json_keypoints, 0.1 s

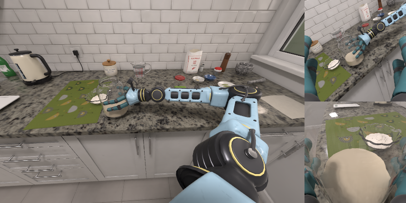R 544 -265 1014, 82 54 -21, 55 -84 0, 112, tips 18 -68 129, 19 69 128, -19 67 130, -19 -66 130. L 386 67 1229, 19 -98 -7, -92 -15 -35, 112, tips 19 66 131, 19 -66 131, -19 -66 131, -19 66 131. Camera 113 -65 1326, 53 -59 -61, -74 -67 0
{"right": {"points": [445.7, -329.5, 1038.4, 507.6, -209.9, 1013.7, 580.0, -320.0, 1013.6], "thumb": [18.3, -67.7, 128.6], "index": [18.6, 69.5, 128.3], "middle": [-18.6, 67.4, 129.9], "ring": [-18.6, -66.3, 130.4]}, "left": {"points": [363.8, 184.7, 1237.2, 325.2, 57.3, 1205.4, 446.9, 76.9, 1251.8], "thumb": [18.6, 66.1, 131.0], "index": [18.6, -66.2, 131.0], "middle": [-18.6, -66.2, 131.0], "ring": [-18.6, 66.2, 131.0]}}

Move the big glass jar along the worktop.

{"right": {"points": [444.7, -327.0, 1022.3, 507.3, -209.4, 997.7, 577.3, -314.1, 997.5], "thumb": [18.6, -35.5, 135.0], "index": [18.6, 16.8, 132.8], "middle": [-18.6, 9.7, 131.8], "ring": [-18.6, -8.3, 131.4]}, "left": {"points": [362.9, 184.6, 1237.3, 324.4, 57.1, 1205.5, 446.0, 76.8, 1252.1]}}
